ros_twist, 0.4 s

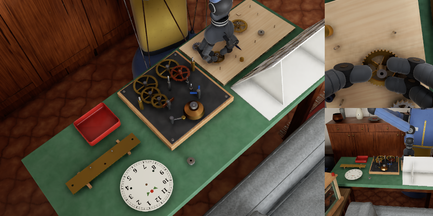R 599 -26 846, 0 0 -100, -3 -100 0, 18, tips 0 -21 158, 15 20 160, -15 20 160. Camera 1396 -490 1929, -52 13 -84, 39 91 -10

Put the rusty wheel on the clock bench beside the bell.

twist: {linear: {x: 0.001, y: -0.001, z: 0.039}, angular: {x: 0.00, y: 0.00, z: 0.00}}
gripper: {position: 0.018}
thumb: {thumb_x: 0.000, thumb_y: 0.000, thumb_z: 0.000}
index: {index_x: 0.000, index_y: 0.000, index_z: 0.000}
middle: {middle_x: 0.000, middle_y: 0.000, middle_z: 0.000}
